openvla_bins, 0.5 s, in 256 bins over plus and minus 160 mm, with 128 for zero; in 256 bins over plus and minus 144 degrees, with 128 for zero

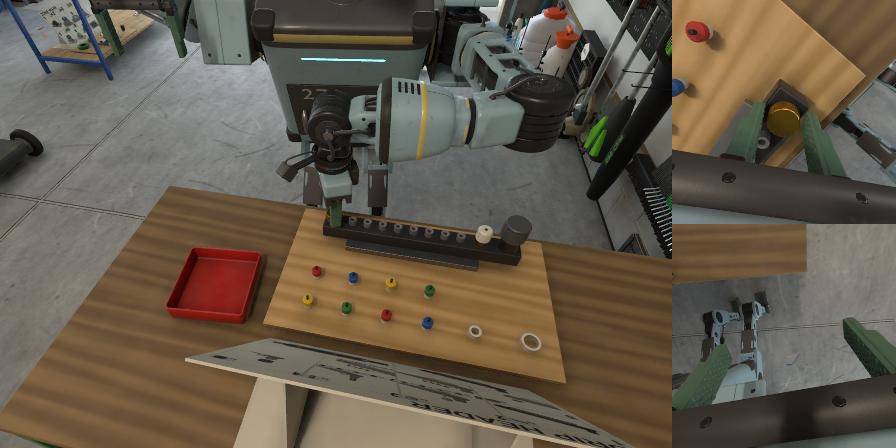R -342 -321 709, 1 67 74, -100 -4 5, 110. L -5 -23 763, 1 68 74, -19 -72 66, 38. Base. Camera 629, -1 -67 -74

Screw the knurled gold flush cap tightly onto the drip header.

128 128 128 128 128 128 255 128 128 128 127 92 88 87 128 128 128
